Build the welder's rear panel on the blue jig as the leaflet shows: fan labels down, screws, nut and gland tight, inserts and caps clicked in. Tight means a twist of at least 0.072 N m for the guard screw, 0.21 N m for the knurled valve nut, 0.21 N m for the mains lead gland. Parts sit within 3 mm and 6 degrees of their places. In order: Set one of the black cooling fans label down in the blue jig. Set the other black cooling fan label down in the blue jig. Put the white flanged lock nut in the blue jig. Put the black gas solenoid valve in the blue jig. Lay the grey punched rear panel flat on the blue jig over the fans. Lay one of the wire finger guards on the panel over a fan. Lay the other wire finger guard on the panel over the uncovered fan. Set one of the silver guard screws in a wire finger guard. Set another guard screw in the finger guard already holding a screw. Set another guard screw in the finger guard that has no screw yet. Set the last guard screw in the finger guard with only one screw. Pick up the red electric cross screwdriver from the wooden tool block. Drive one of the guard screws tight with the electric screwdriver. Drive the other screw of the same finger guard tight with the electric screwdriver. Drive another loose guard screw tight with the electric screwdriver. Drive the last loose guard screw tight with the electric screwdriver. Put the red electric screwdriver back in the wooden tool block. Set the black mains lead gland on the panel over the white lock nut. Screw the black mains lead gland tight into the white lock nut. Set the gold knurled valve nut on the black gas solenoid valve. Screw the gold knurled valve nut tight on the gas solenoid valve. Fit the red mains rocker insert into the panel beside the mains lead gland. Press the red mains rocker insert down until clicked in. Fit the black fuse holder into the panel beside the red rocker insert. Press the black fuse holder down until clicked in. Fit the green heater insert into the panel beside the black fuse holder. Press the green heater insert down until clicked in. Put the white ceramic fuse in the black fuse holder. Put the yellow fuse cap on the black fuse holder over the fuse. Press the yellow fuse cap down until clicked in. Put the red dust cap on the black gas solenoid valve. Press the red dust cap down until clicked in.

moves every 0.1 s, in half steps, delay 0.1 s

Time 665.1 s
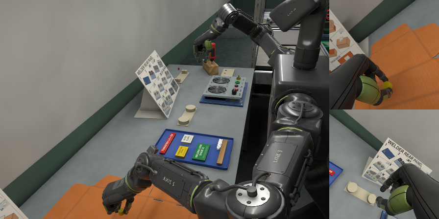C528 R535594535500600500407500537004t516533624i516560626m506543574r490540566l479539559e612579569 L458658387494600501598506482005t515468625i515440626m507455566r490458559l478459554e533595322

L557482592500504500500e464494525
L558484590500504500500e458496534
L559484593500504500500e451496544
L559484593500504500500e447494553
L557484592500506500500
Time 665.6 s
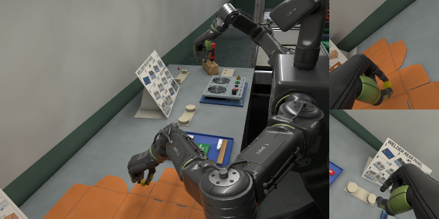C528 R536594535500600500407500537004t516533624i516560626m506543574r490540566l479539559e612579569 L473654412494600502598506479005t515468625i515440626m507455566r490458559l478459554e523593330

L557482592
L559484593498504499500
L559484593498504499500e444490589
L558484590500504500500e451490598
L558484590500504500500e456490601
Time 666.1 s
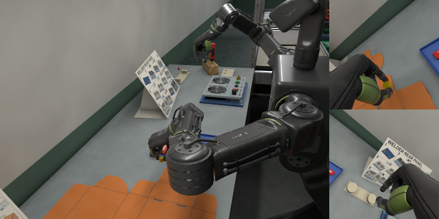C528 R535594535500600500407500537004t516533624i516560626m506543574r490540566l479539559e611579569 L488650437494600501597506475005t515468625i515440626m507455566r490458559l478459554e508592350

L557484592501504498500e464492611
L555486591500504500500e472494610
L558482590500504500500e482494617
L558482590500506500500e492492618
L556484589
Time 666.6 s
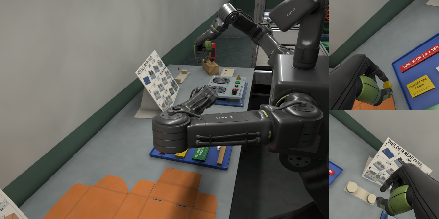C528 R536594535500600500407500537004t516533624i516560626m506543574r490540566l479539559e612579569 L504646462495600502596505471005t515468625i515440626m507455566r490458559l478459554e499590380

L556486589502504501500
L557480592502504501500
L558484590500504500500e526494611
L557484588502504501500e532490603
L553484586502504501500
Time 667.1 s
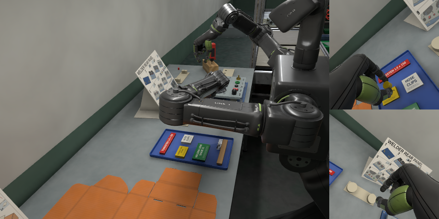C528 R536594535500600500407500537004t516533624i516560626m506543574r490540566l479539559e611579569 L519642487495600502594505468005t515468625i515440626m507455566r490458559l478459554e502589410

L550486578502504501500
L539488560502504501500t502492498
L525490538
L512494517
hold
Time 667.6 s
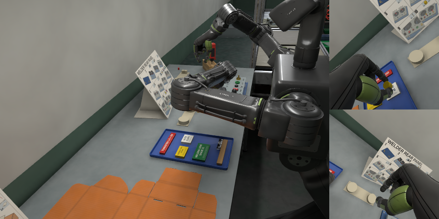C528 R536594535500600500407500537004t516533624i516560626m506543574r490540566l479539559e611579569 L529640503495600502594506465005t516468625i515440626m507455566r490458559l478459554e511588429

hold
hold
hold
hold
L502498496
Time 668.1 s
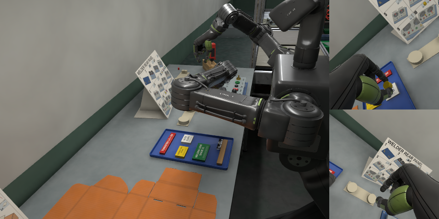C528 R536594535500600500407500537004t516533624i516560626m506543574r490540566l479539559e611579569 L529640504495600503594506465005t516468625i515440626m507455566r490458559l478459554e511588430

L501500494
hold
hold
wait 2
B499497500
B498492500
